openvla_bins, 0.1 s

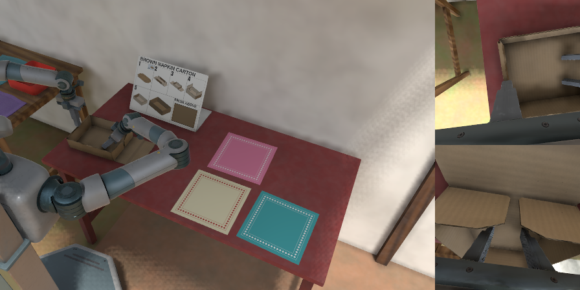R -549 -17 1904, -63 36 69, -36 65 -67, 56. L -700 -109 1895, -2 71 71, 93 27 -24, 0. Base. Camera 2158, 2 -71 -70

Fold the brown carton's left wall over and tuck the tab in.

128 128 128 128 128 128 113 128 129 129 128 128 128 1 128 128 128
